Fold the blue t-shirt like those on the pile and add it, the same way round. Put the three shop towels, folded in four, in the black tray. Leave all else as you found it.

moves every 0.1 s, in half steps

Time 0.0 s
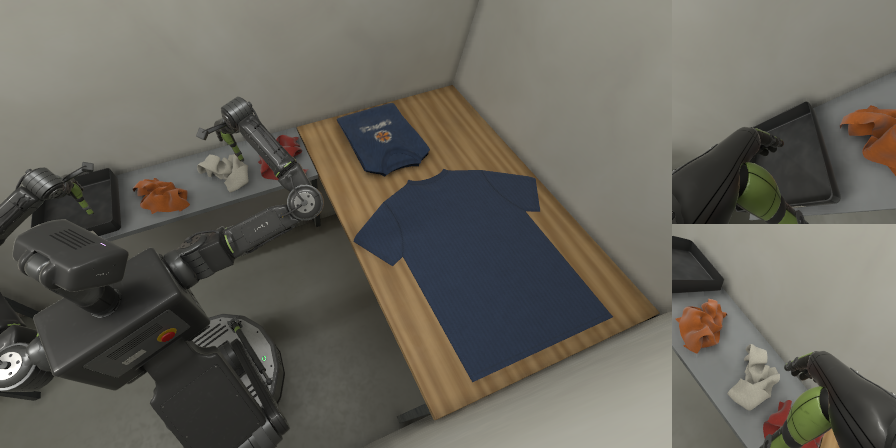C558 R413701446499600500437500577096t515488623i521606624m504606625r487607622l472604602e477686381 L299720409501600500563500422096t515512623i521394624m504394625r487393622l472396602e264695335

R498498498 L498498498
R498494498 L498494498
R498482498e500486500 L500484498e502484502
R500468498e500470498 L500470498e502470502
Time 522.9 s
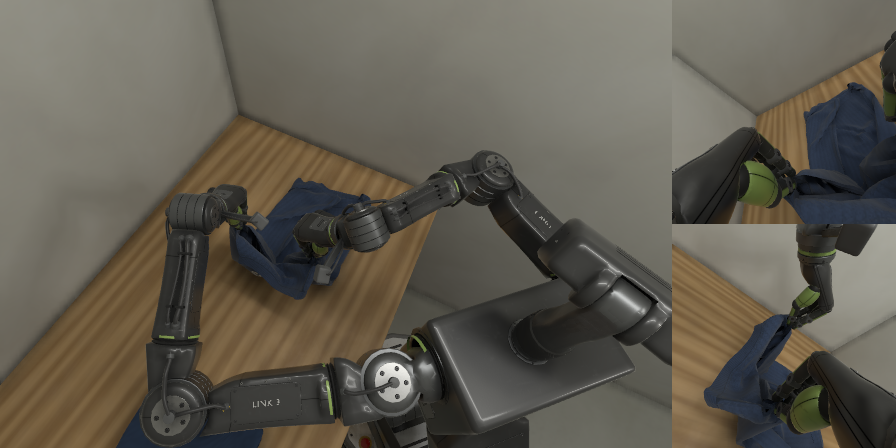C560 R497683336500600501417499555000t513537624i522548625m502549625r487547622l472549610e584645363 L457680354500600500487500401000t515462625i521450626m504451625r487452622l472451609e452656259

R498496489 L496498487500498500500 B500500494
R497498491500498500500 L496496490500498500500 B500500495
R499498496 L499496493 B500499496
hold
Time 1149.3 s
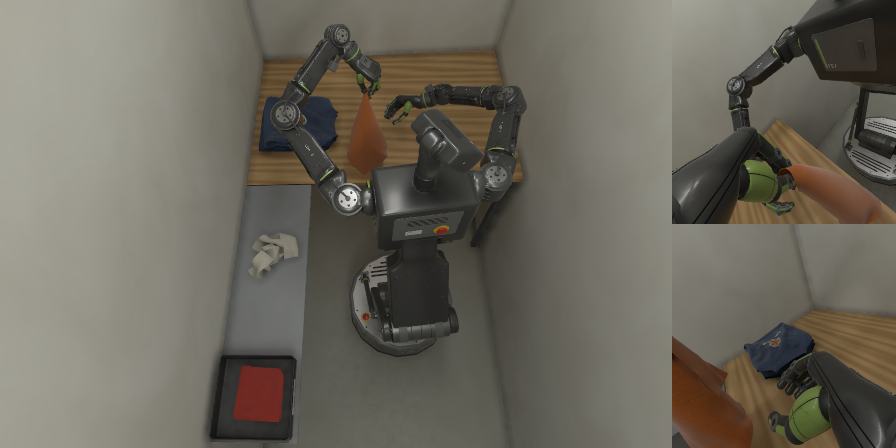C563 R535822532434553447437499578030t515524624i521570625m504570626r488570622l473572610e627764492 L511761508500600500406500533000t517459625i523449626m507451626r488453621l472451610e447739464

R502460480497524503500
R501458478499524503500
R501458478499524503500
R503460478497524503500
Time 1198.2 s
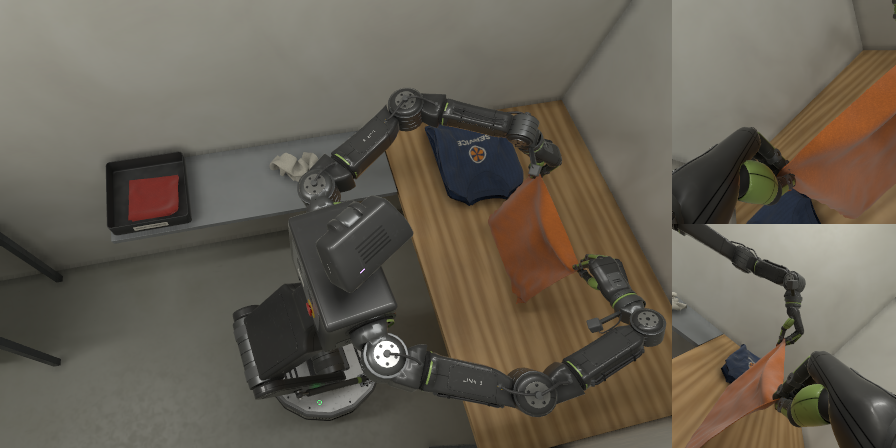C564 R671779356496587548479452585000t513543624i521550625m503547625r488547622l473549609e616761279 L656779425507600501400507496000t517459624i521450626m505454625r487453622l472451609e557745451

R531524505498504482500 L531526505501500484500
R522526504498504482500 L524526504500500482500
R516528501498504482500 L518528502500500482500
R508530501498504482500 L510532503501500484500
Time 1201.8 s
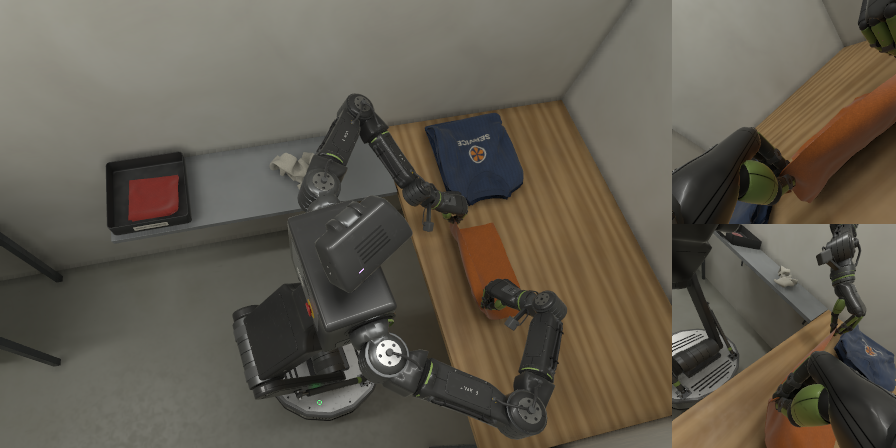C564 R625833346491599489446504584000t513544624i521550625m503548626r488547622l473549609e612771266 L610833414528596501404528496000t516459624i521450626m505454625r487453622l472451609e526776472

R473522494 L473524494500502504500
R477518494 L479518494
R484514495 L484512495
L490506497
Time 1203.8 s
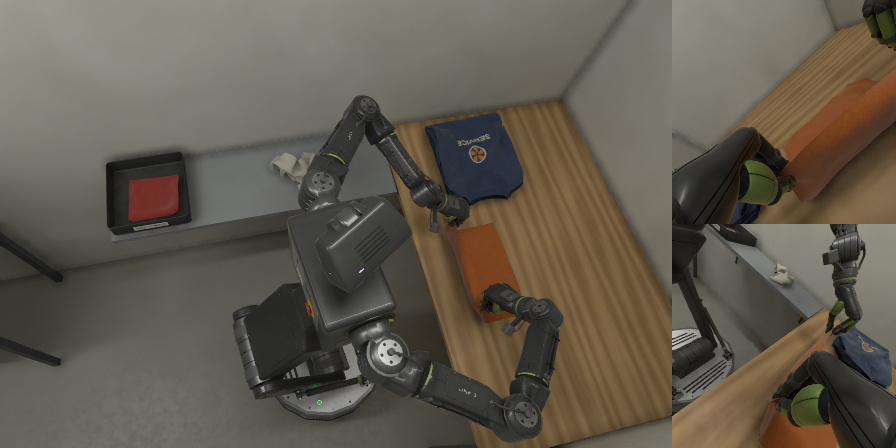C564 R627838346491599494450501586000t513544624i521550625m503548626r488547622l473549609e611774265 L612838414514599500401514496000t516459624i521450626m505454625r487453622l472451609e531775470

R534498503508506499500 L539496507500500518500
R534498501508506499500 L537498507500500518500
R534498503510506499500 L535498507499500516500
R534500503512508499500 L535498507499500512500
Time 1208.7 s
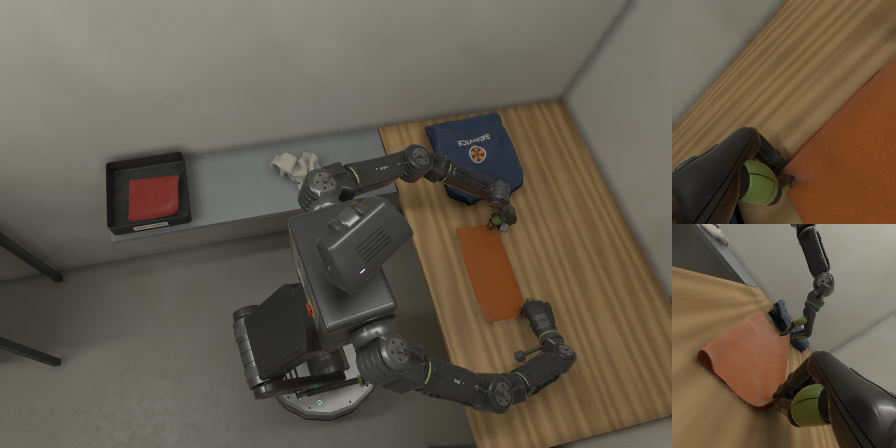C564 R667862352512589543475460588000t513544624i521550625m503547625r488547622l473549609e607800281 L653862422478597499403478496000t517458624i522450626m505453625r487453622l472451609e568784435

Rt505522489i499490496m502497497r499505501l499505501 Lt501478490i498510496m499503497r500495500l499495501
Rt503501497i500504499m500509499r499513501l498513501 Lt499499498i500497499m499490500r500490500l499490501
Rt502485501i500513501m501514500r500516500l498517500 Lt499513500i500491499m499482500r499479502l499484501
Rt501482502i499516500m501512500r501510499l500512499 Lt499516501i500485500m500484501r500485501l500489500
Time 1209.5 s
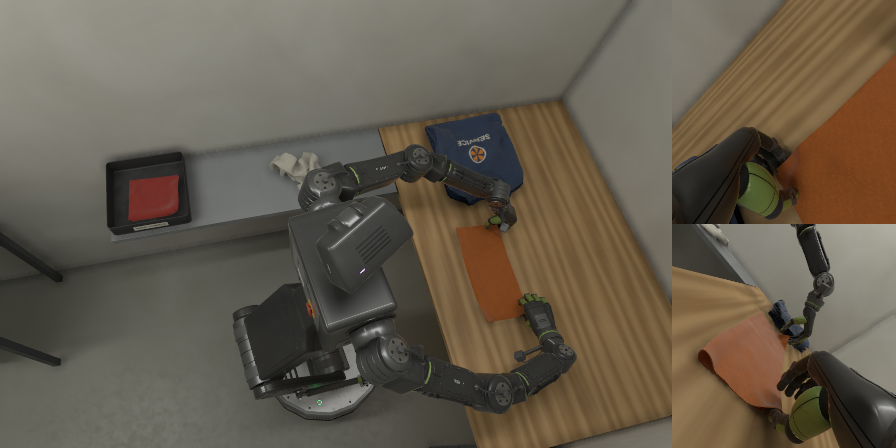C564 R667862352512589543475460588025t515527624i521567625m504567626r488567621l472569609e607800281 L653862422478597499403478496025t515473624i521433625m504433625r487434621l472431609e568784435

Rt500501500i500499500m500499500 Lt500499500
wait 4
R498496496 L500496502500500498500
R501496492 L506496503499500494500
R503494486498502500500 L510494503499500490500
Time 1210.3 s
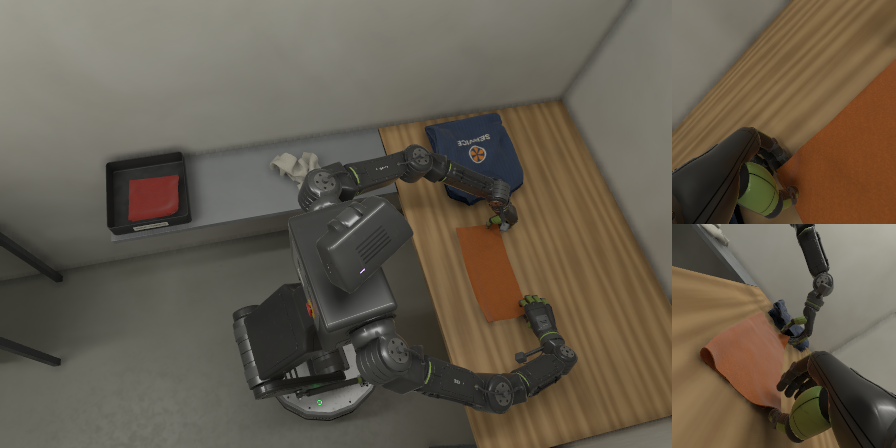C564 R668862350512589543475461589024t515527624i521566625m504566625r488567621l472569609e607800281 L654861423480598499402480496025t515473624i521433625m504433625r487434621l472431609e568784435

R503492484496502500500 L510492503501500488500
R501490484 L510490503501500486500
R499488486496500498500 L508490503501500486500e495494509
R499486488494500499500 L504488504499500488500e497492508
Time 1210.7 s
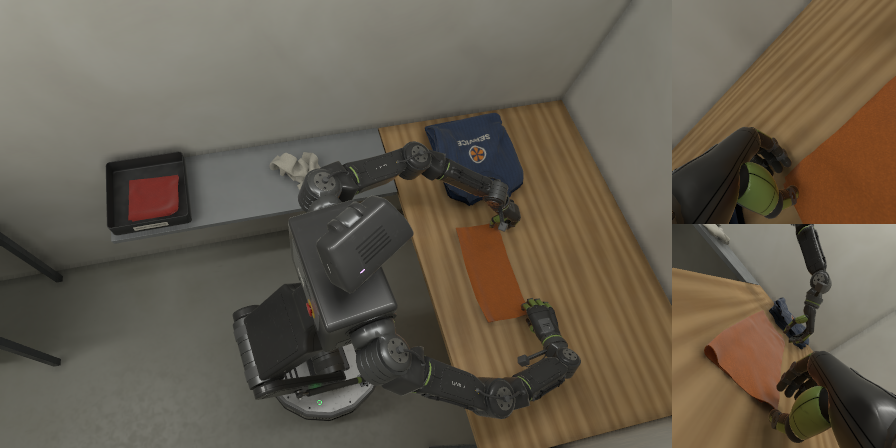C564 R668860347512591540476463590024t515527624i521566625m504566625r488567621l472569609e608799279 L657860423490599500401490496025t515473624i521433625m504433625r487434621l472431609e567784437

R499484492492502501500 L504484502499500490500
R499480494492502503500 L502482502499500490500
R497478492494502501500 L500480502499500492500
R495474494494500501500 L500476502501500492500
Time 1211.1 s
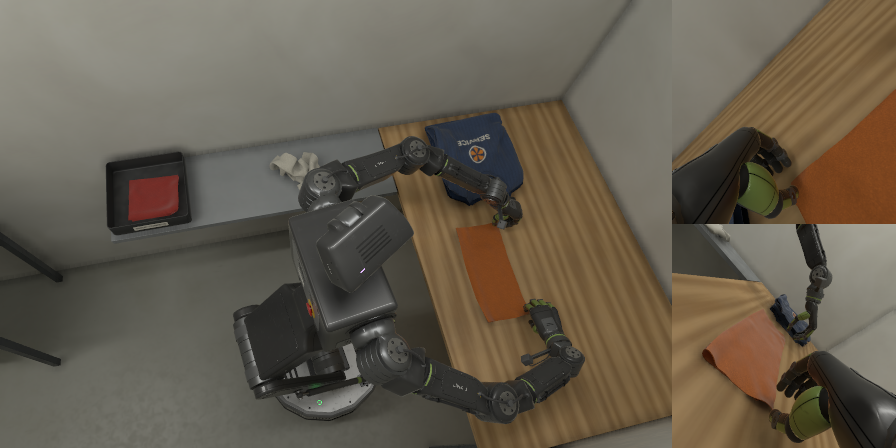C564 R669857345512593535477468592024t515527624i521566625m504566625r488567621l472569609e608796275 L659856424496600499400496496025t515473624i521433625m504433625r487434621l472431609e566782440

R495472494494500501500 L500472500501500492500
R496472496494500501500 L498472500499500492500
R494474499494502501500 L498476500499500492500
R494476501496502500500e505478489 L498478500499500494500
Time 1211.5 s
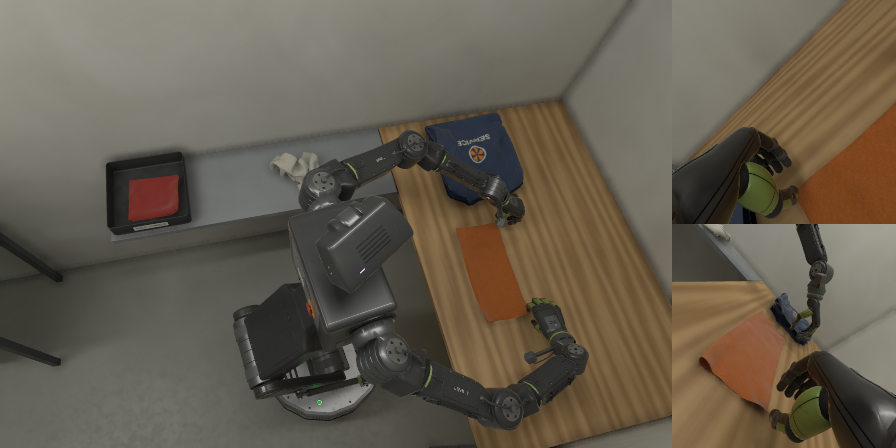C564 R668851344512594531478472593024t515527624i521566625m504566625r488567621l472569609e609792272 L659851424502600500400502496025t515473624i521433625m504433625r487434621l472431609e564779444

R494482501496500500500e506484497 L496482502500500496500
R496488498498500500500e504494502
hold
R498498500
hold
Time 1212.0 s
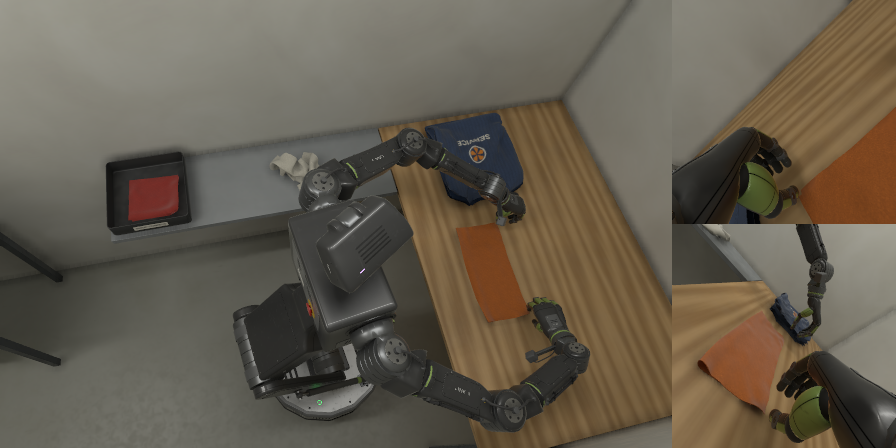C564 R668850344512595530478473594024t515527624i521566625m504566625r488567621l472569609e609790270 L659850424503600500400503496025t515473624i521433625m504433625r487434621l472431609e563778445

Rt500494500i500506500m500507500r500507500l500506500 L496496498t500506500i500494500m500494500r500493500l500494500
R496496504t500488500i500512500m500512500r500511500l500511500 L490494499500504500500t500512500i500488500m500488500r500489500l500489500
R497494506498500500500r500510500l500510500 L484492497502510500500r500489500l500490500
R497492510496500502500 L478492496500514500500l500494500
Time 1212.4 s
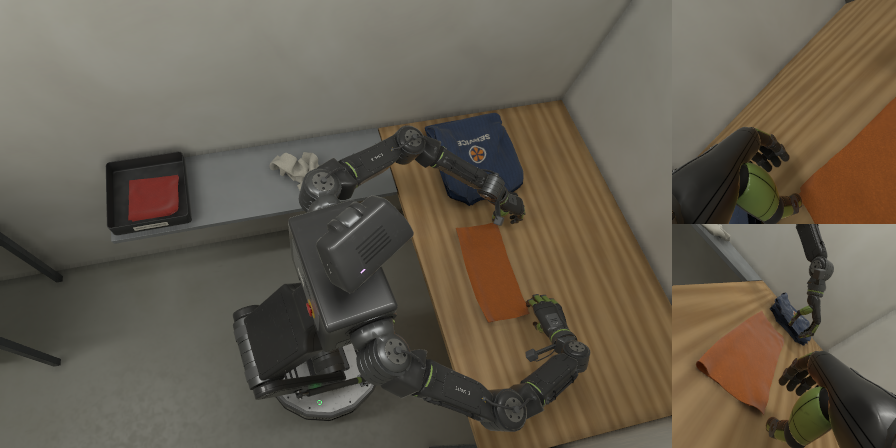C564 R668849345511595529478473594046t515517624i521578625m504577625r488578621l472580609e609789271 L657849423503600500400503501047t515484624i521422625m504422625r487422621l472420609e562778447

R497492512496500502500m500502500 L473490492500518500500
R497490514496500500500 L471490491500522500500
R497490516496502500500 L469488487500524502500
R498490520494502503500 L468488485500524502500e489490515
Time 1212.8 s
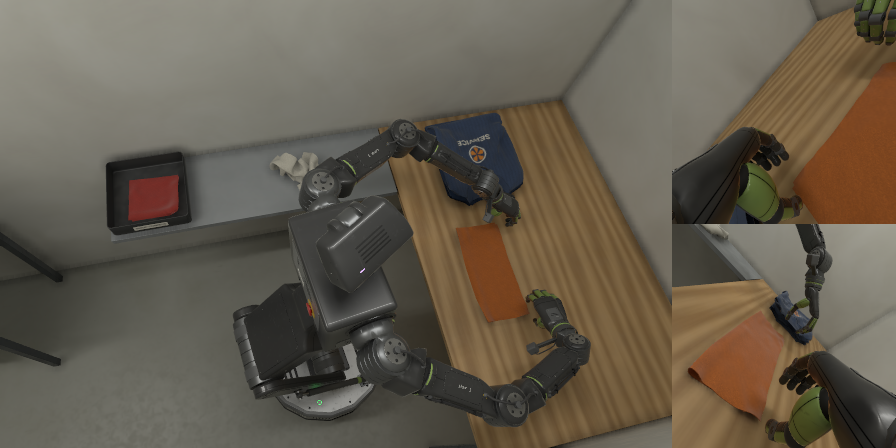C564 R668848347510596527479475595048t515515624i521578625m504578625r488578621l472580609e610788273 L652848421503600500401503515049t515485624i521422625m504421625r487421621l472419609e558777451

R496490520494500503500 L470488485500524502500
R496490520496500500500 L472490482500524502500
R496492522496500500500 L472490482500524502500
R494492525494500503500 L472490480500524502500
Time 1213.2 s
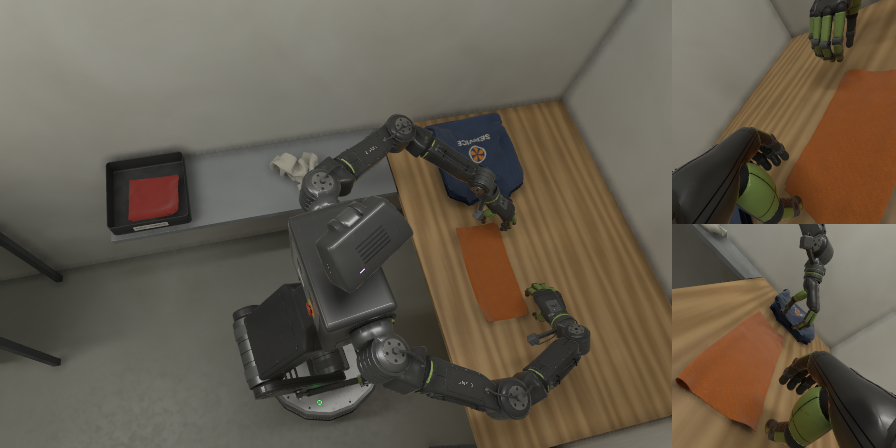C564 R668847353509597523480479596048t515515624i521578625m504578625r488578621l472580609e612787276 L646845417502600500406502535049t515485624i521422625m504421625r487421621l472419609e556775454

R494490525 L474492478500524502500
R494492523496502502500 L476494478500524500500
R494494525494502503500 L478494478500524500500
R494492527 L478494478500524502500
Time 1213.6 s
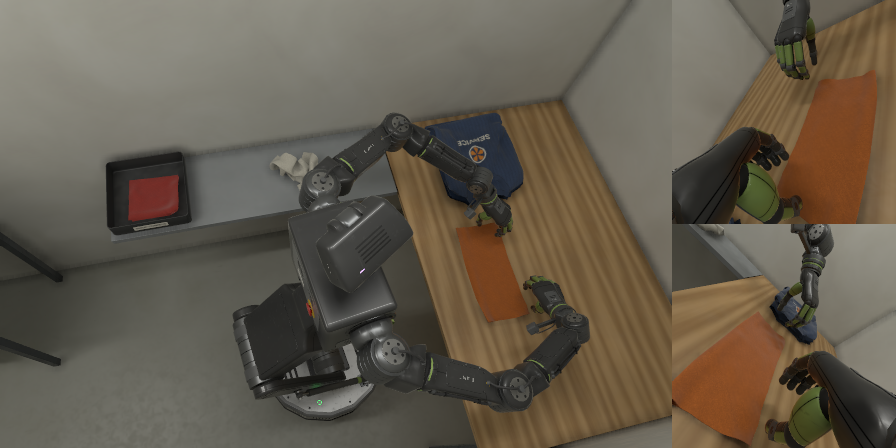C564 R667846358507598519481482597048t515515624i521578625m504578625r488578621l472580609e613786281 L642844413501600500414501551049t515485624i521422625m504421625r487421621l472419609e554776456

R494492527496500500500 L480494476500524502500
R492494527494500501500 L482494476500524502500
R492494527494500503500 L482496476500524502500
R493494529494500503500e505486534 L482496476500524500500
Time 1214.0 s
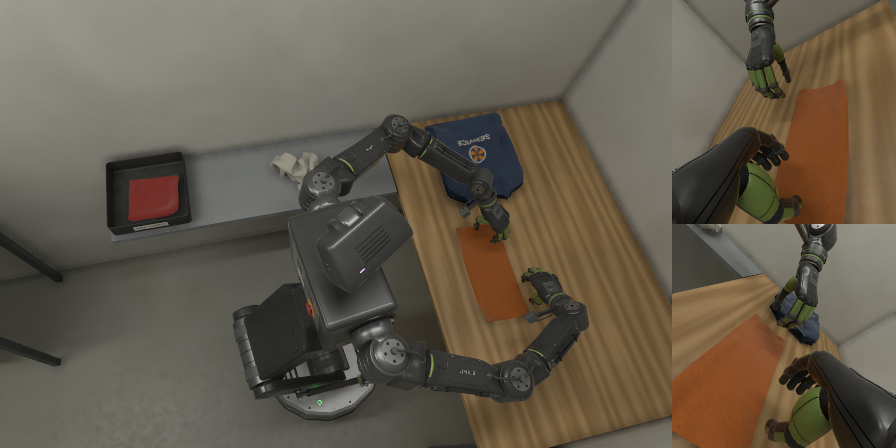C564 R666845363506599516481485597048t515515624i521578625m504578625r488578621l472580609e614784286 L638844408500600500423500564049t515485624i521422625m504421625r487421621l472419609e554777456

R493492529494500503500 L484496473500526500500
R491492531494500503500 L485498471500524502500
R489496533494502503500 L487498467500524502500e513506485
R491494535494502501500 L487498465500524500500e515504485
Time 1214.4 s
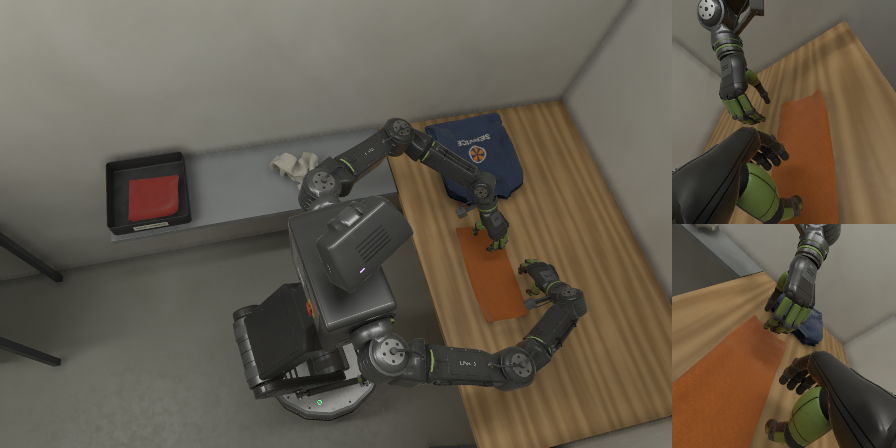C564 R665844369504599512482489598048t515515624i521578625m504578625r488578621l472580609e615782292 L635844402500600501436499577049t515485624i521422625m504421625r487421621l472419609e555779454

R491494535494500503500 L488498461500524500500e518506480
R489496537492500503500 L490498459500524500500e520510476
R488494539492500503500 L492498459500524500500e522508474
R488494541494500503500 L494498456500524500500
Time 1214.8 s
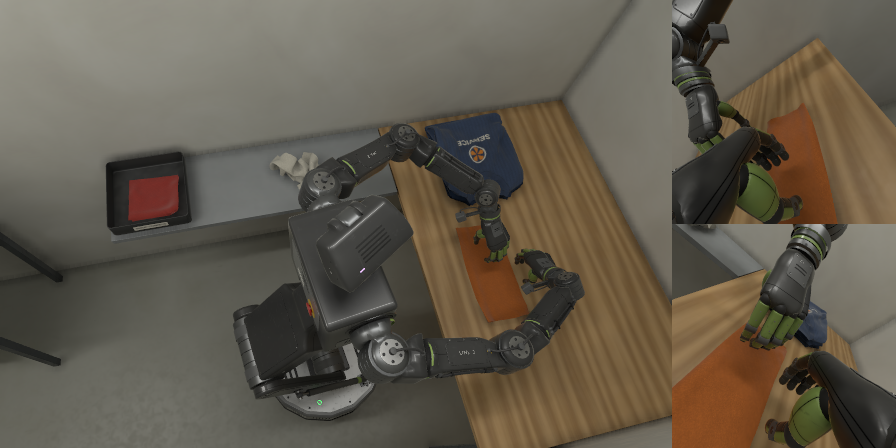C564 R663844379502600506482495598048t515515624i521578625m504578625r488578621l472580609e615780302 L634844392500600501454499589049t515485624i521422625m504421625r487421621l472419609e559780450

R488496539494500503500 L494498454500524500500
R487496537494500501500 L496498456500522500500
R489496535494500501500 L496498458500520500500
R491496529494500501500 L497496466500516500500
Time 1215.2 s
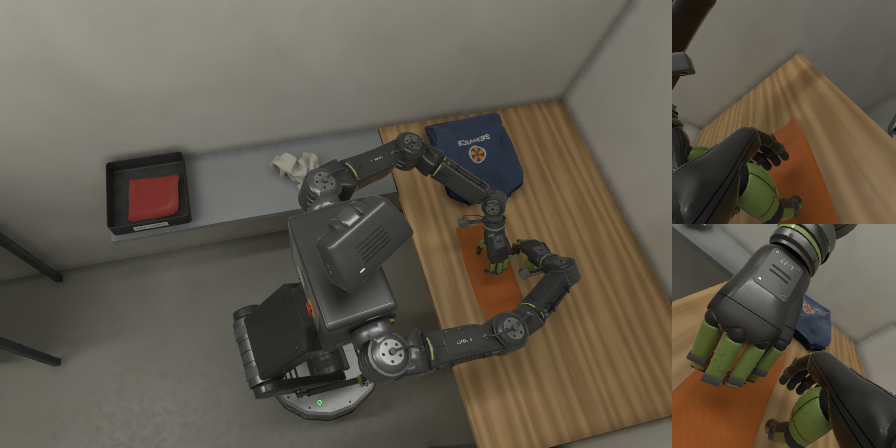C564 R661844387500600501482499598048t515515624i521578625m504578625r488578621l472580609e614780313 L633844383500600501468500595049t515485624i521422625m504421625r487421621l472419609e563781444

R490496521 L496496476500512500500
R493498509498500500500 L497498488
hold
R496496498
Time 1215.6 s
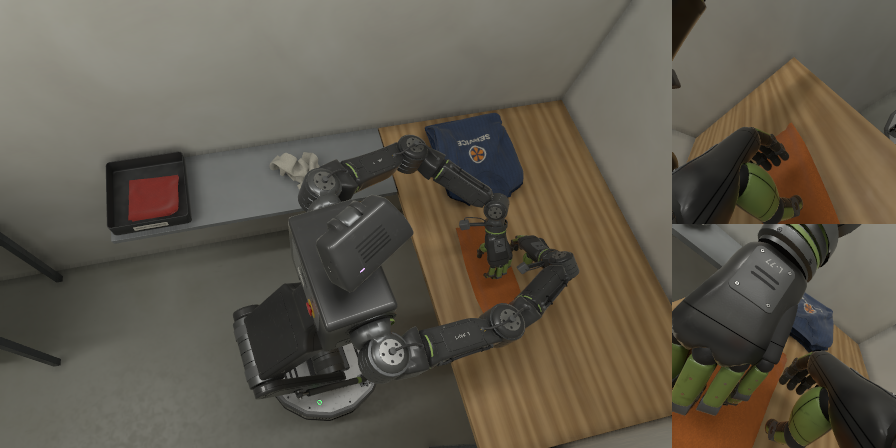C564 R660844389500600500482500598048t515515624i521578625m504578625r488578621l472580609e612780317 L633844381500600500472500596049t515485624i521422625m504421625r487421621l472419609e565782441

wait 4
R496498496
hold
hold
hold
R496502498 L498502498
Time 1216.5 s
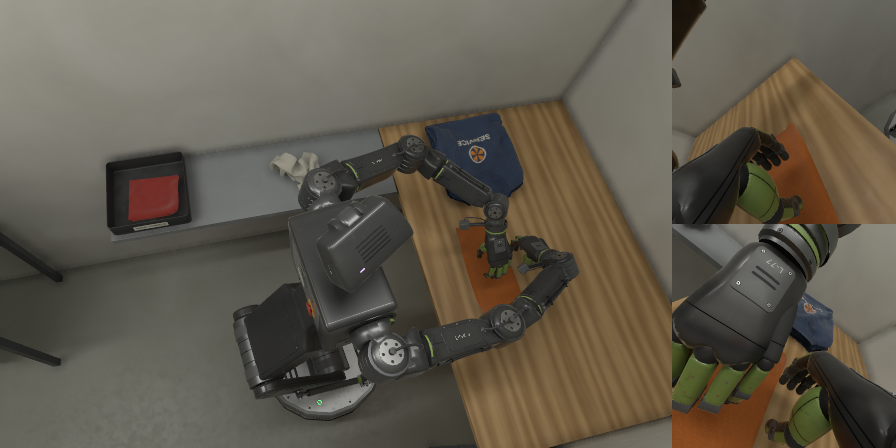C564 R660844389500600500482500598048t515515624i521578625m504578625r488578621l472580609e613780317 L633844381500600500472500596049t515485624i521422625m504421625r487421621l472419609e565782441

R496514498e499518506 L498516498e504518496
R494532499e500536504 L498532498e504536496
R496544496e498548504 L498544500e502548496
R496540498e497546508 L498540500e502546496
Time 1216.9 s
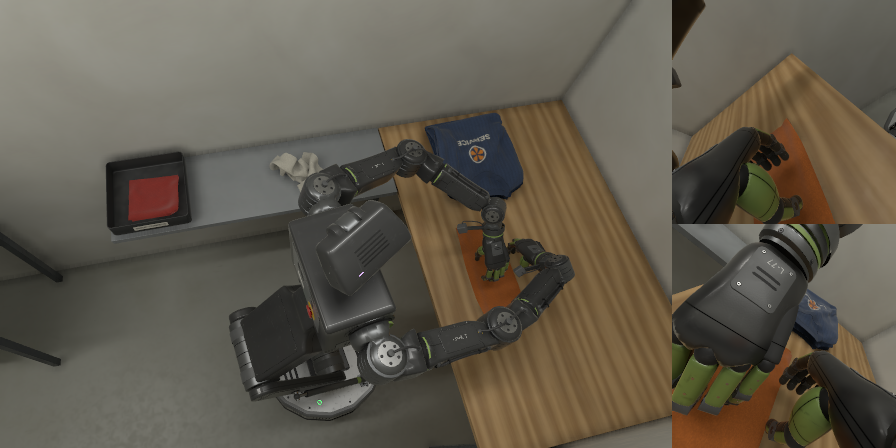C564 R660850388500600500482500598048t515515624i521578625m504578625r488578621l472580609e613786317 L633850381500600501472499596049t515485624i521422625m504421625r487421621l472419609e565788441

R496534498e499540506 L498534500e502540498
R496520498e499526506 L498520500
hold
hold
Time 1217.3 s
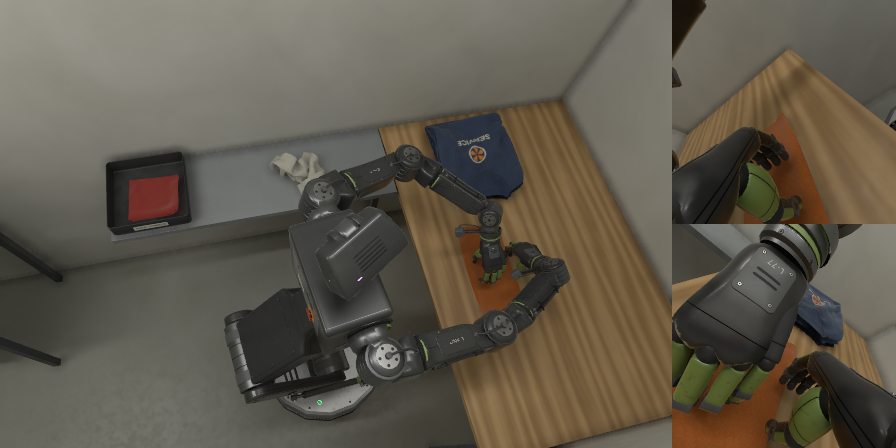C564 R660856388500600500482500598048t515515624i521578625m504578625r488578621l472580609e613791317 L633855381500600500472500596049t515485624i521422625m504421625r487421621l472419609e565793441

hold
L498500498
hold
R496498498 L498500498
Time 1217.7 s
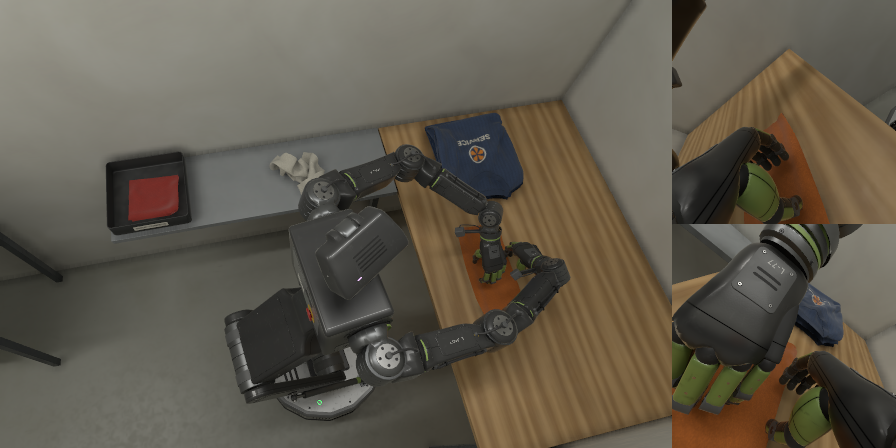C564 R660856388500600500482500598048t515515624i521578625m504578625r488578621l472580609e613791317 L633856381500600500472500596049t515485624i521422625m504421625r487421621l472419609e565793441

R496502498 L498504498
R496508498 L498508500
R494512499 L498514500
R494516499 L498516500498500500500
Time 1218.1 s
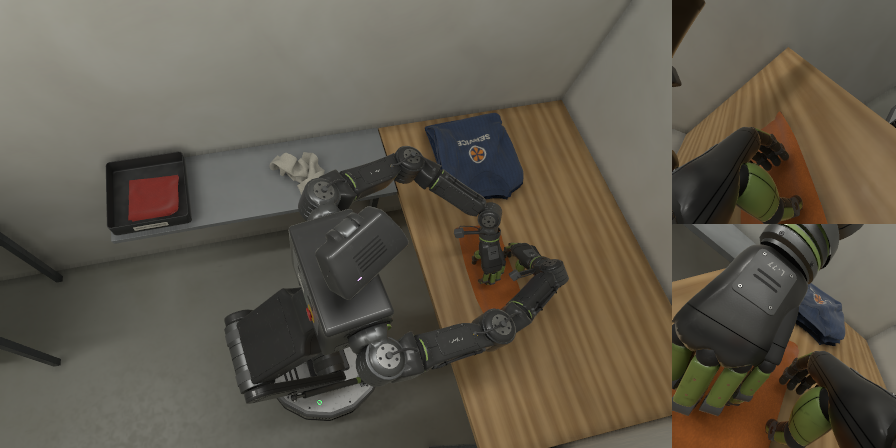C564 R660858388500600500482500598048t515515624i521578625m504578625r488578621l472580609e612793318 L633858381500600500472500596049t515485624i521422625m504421625r487421621l472419609e565795441

R494516497 L500516498
R494516497 L500516498
R496516496 L498518498
R494514499 L498516500
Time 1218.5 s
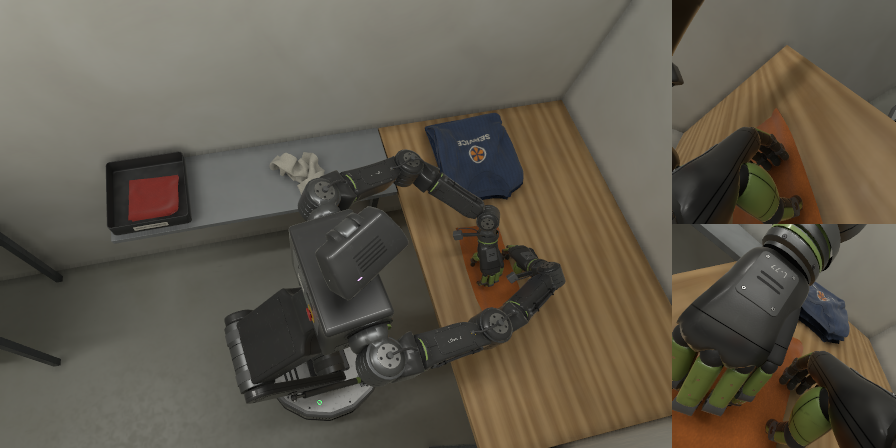C564 R660862388500600500482500598048t515515624i521578625m504578625r488578621l472580609e611795319 L633862381500600500472500596049t515485624i521422625m504421625r487421621l472419609e565797439

R494510499 L500510500
R496504498 L500504498
L498500498
hold
hold
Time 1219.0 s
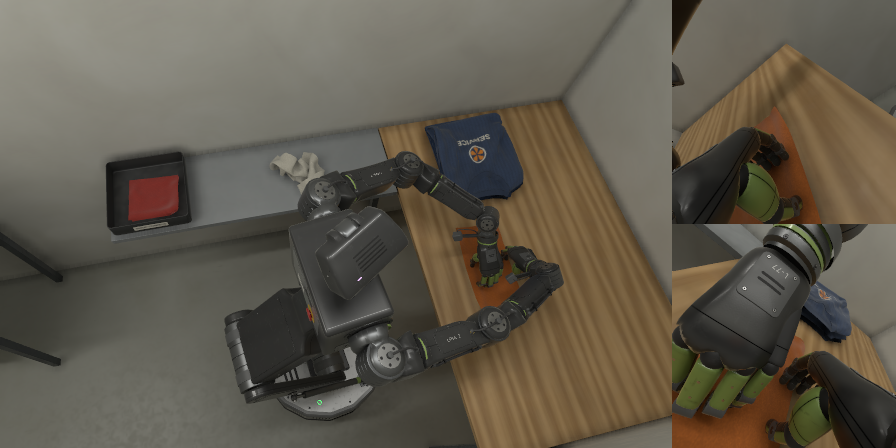C564 R660864388500600500482500598048t515515624i521578625m504578625r488578621l472580609e610796320 L634864381500600500472500596049t515485624i521422625m504421625r487421621l472419609e565798439

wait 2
R496498498 L498500500
R496502498 L498502500
R494504497 L498504498
R496504496 L498504498
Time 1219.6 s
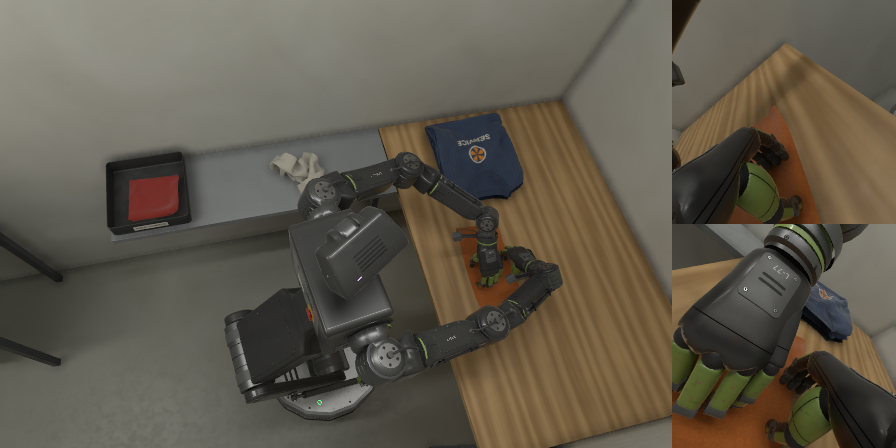C564 R660865388500600500482500598048t515515624i521578625m504578625r488578621l472580609e610796321 L634865381500600500472500596049t515485624i521422625m504421625r487421621l472419609e565799439

R496504496 L498504500
R494504499 L498504500
R496502498 L498504498
hold
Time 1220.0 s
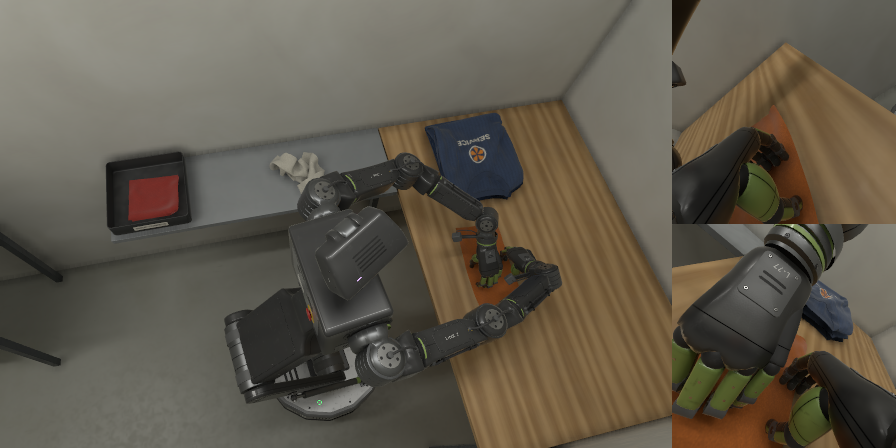C564 R660865388500600500482500598048t515515624i521578625m504578625r488578621l472580609e609797322 L634865381500600499472501596049t515485624i521422625m504422625r487421621l472419609e565800438

hold
R496500496
hold
L496502500t500499500m501500501
hold
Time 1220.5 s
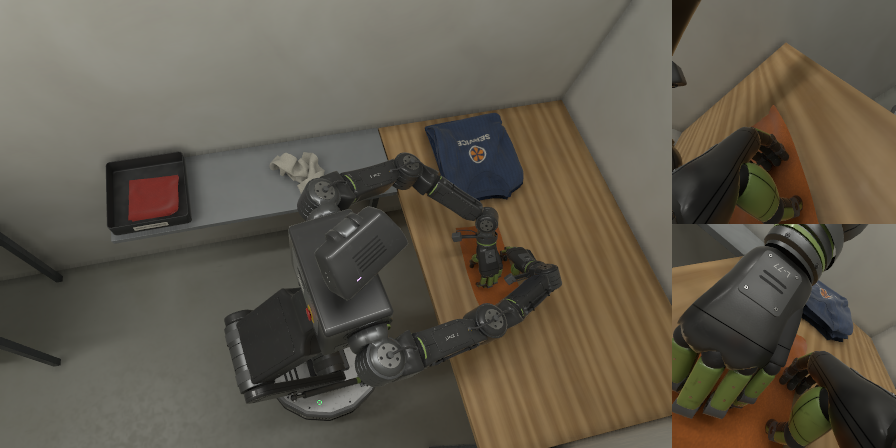C564 R660865388500600500482500598048t515515624i521578625m504578625r488578621l472580609e609797322 L634865381500600499472501596049t515485624i521422625m504422625r487421621l472419609e565800438

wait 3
R496502496 L498504500
Li499499500
R496504496 L496506500m499499500
Rm500501501
hold
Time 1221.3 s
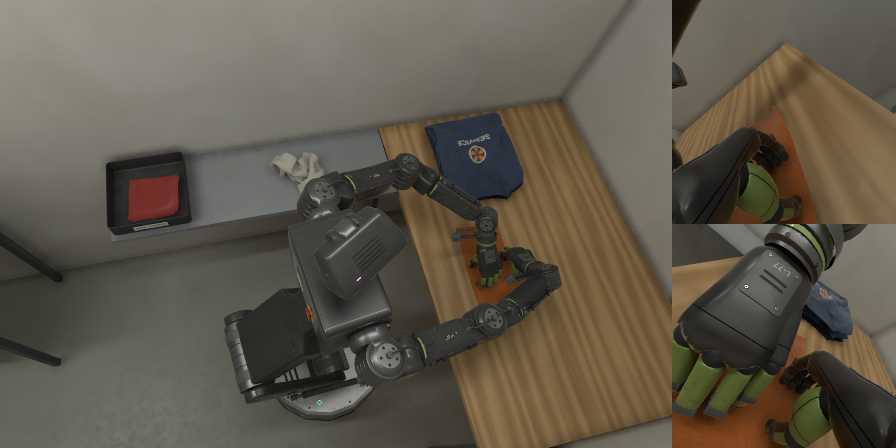C564 R660866388500600500482500598048t515515624i521578625m504578625r488578621l472580609e609797323 L634865381500600499472501596048t515485624i520422625m504422625r487421621l472419609e565800438

R496506496
hold
Li501500501
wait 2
Rm499501501
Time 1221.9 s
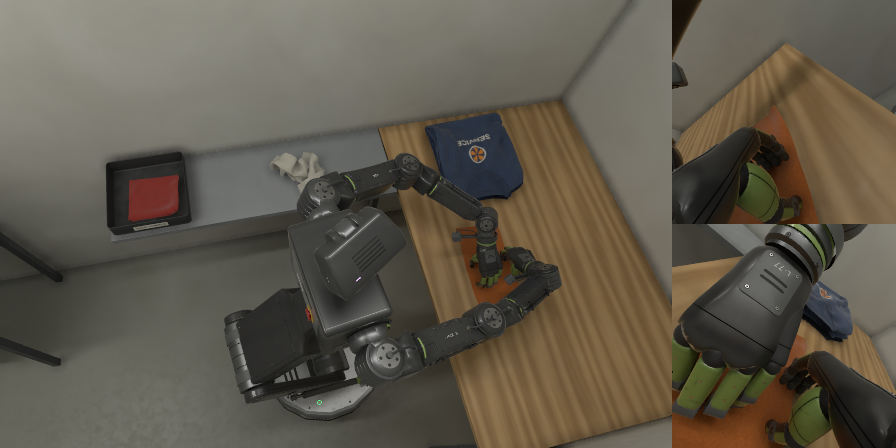C564 R660866388500600500482500598048t515515624i521578625m504578625r488578621l472580609e609797323 L634865381500600499472501596048t515485624i521422626m504422625r487421621l472419609e565800438

Rt500505500i500495500m500496500r500495500l500496500 Lt500495500i500506500m500505500r500505500l500505500
R496504496m500495500
Ri500496500r500495500l500496500 Lt500495500i500507499m500505500r500505500l500505500
Rt500504500i500496500m500496500r500495500l500496500 L496504502t500496500i500508499m500505500r500505500l500505500
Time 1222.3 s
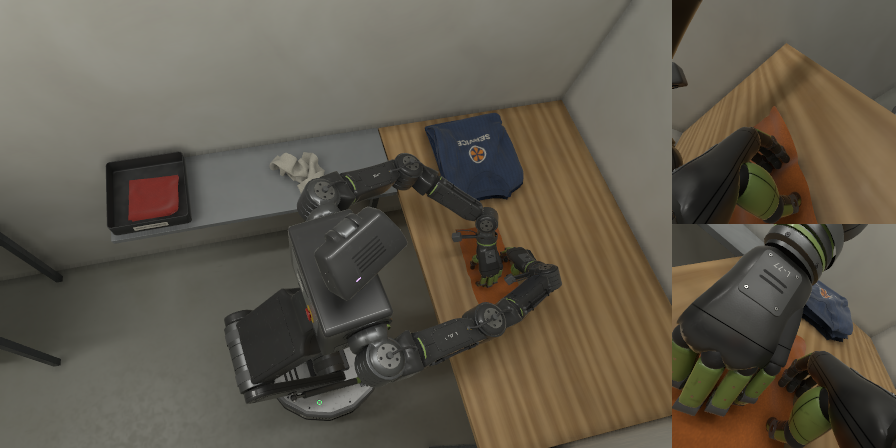C564 R660866388500600500482500598041t515518624i521573625m504574625r488573621l472576609e609797323 L634865380500600499472501596039t515481625i521427625m504427625r487427621l473425609e565800438

Rt500504500i500496500m500496500r500495500l500495500 L496506502t500496500m500505500r500505500l500505500
R496506498t500499500i500496500m500496500r500495500l500495500 Lt500495500i500505500m500505500r500505500l500505500
Rt500499500i500496500m500496500r500495500l500495500 Lt500495500i500504500m500505500r500505500l500505500
Ri500496500m500496501r500495500l500495500 Lt500494500i500504500m500505500r500505500l500505500
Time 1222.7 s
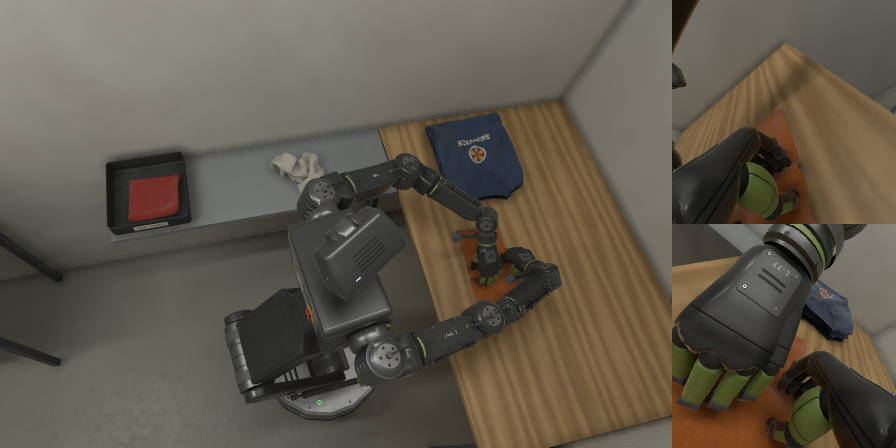C564 R660866389500600500482500598037t515517624i521568625m504569625r488566621l472569609e608797325 L634865381500600499472501596029t514477625i521433625m504433625r487433622l473432609e565800438

R495504494i500496500m500496501r500495500l500495500 Lt501494500i500505500m500505500r500505500l500505500
R495504494i500496500m500496500r500495500l500494500 Lt501494500i500505500m500505500r500505500l500505500
Ri500496500m500495500r500495500l500494500 Lt500493500i500505500m500505500r500505500l500505500
Ri500496500r500495500l500494500 L496504500t500493499i500505500m500505500r500505500l500505500
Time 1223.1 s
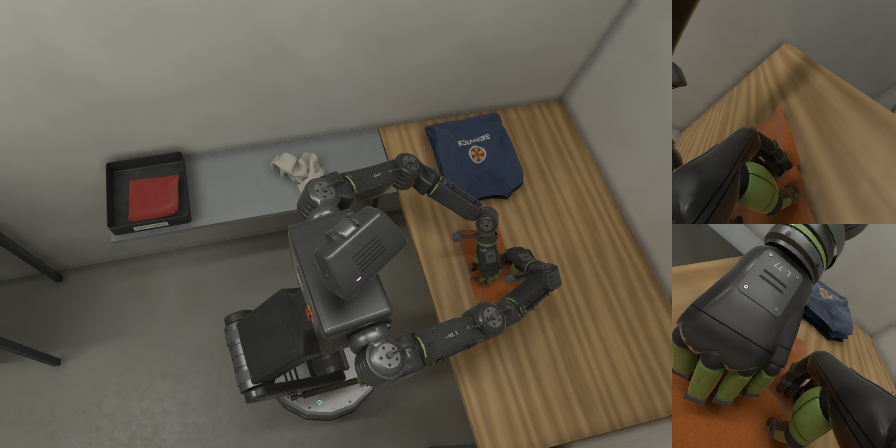C564 R660866389500600500482500598031t515517624i521563625m504564625r488560622l472562609e609797324 L634865381500600499472501596018t515472625i521439625m504439625r487439622l473438609e565800438

R496506496i500495500m500496500r500495500l501494500 Lt500492499i500505500m500505500r500505500l500505500
Ri500495500m500496500r500495500l501494500 Lt501493500i500505500m500506500r501506500l500505500
Ri500495500m500496501r500495500l500494500 L496506500i500506500m501506500r501506500l500505500
Ri500494500m500496501r500495500l500494500 Lt501498499i500507499m501507499r500506500l500505500
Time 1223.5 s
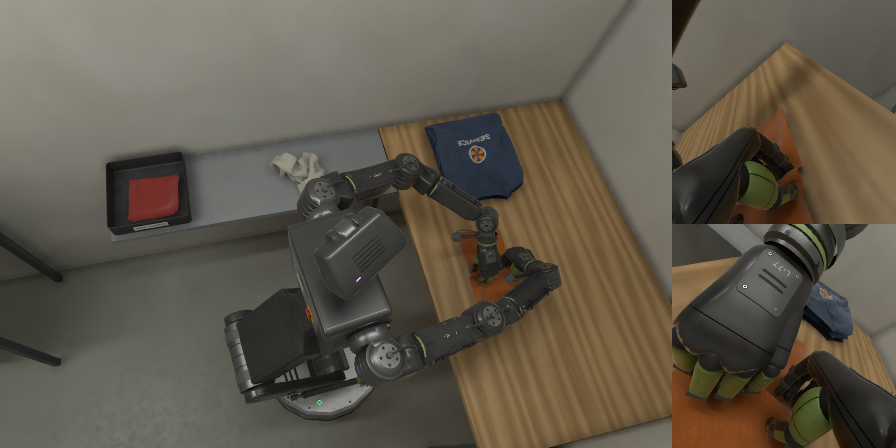C564 R660866389500600500482500598027t516517624i521559626m504560625r488554622l472555610e608797324 L634865380500600499472501596012t514469626i521442626m504443626r488445622l472444609e565800438

Ri500494500m500495500r500495500l500494500 Li500503499m500507499r500506499l500506500
R497506492i500494500m500495500r500495500 Lm500507499r500507499l500506500
Ri500493499m500495500r500496500 Lm500505499
Ri500493498m500495500 Lt502483495i499509497m501504497l500501500
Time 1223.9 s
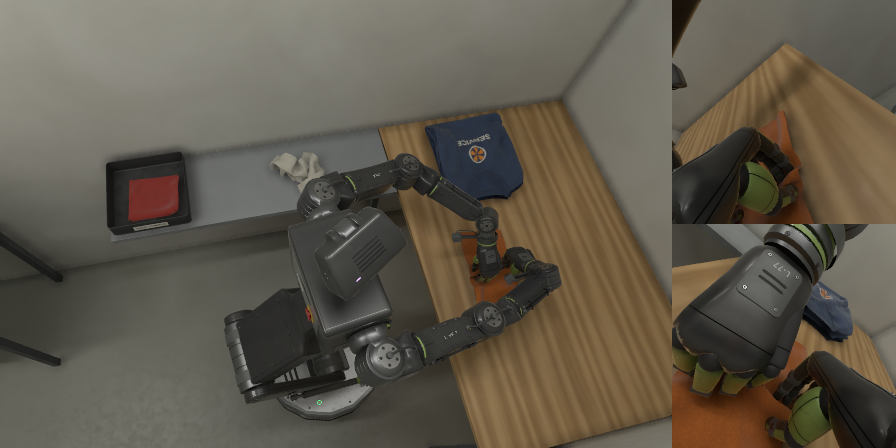C564 R660865389500600500482500598021t517518624i521552626m504554625r487548622l472549610e609797324 L634865380500600499472501596011t514471625i521444626m504448626r487451622l472451610e565800438

R497504494i500494498m500495500 Lt503470490i499516494m501507496
R497504494m500496500 Lt505462483i499521491m501510494
Rt498504500i500500501 Lt507468485
R497506494t499520497i499496499m500498499 Lt508469485i499518492m501510495r501506497l500501500
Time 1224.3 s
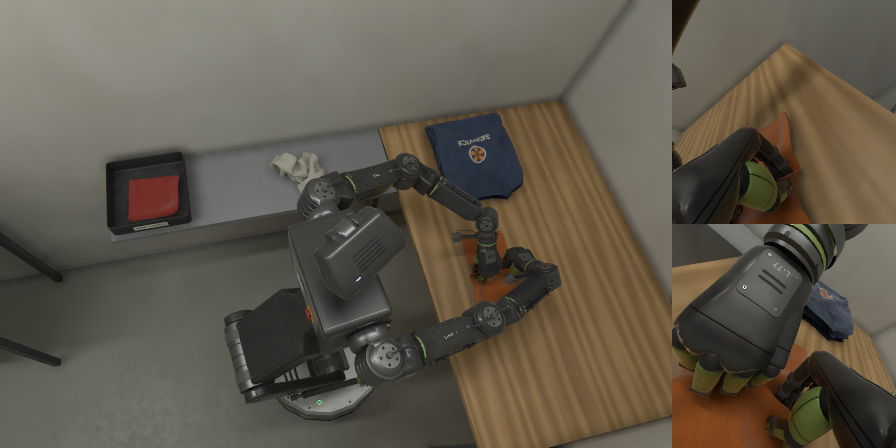C564 R660866389500600500482500598013t517520624i521548625m504548625r487547622l472549610e609797324 L634865380500600499472501596000t511462623i519448625m504448625r487451622l472450610e565800438

Rt501533492i498488495m500495497 Lt508469485
Rt503539486i498482491m501491496 Lt508468485i500518492m500511495
R496504496t502535486i498483491m501490496 Lm499512494
Rt502534485 Li498519491
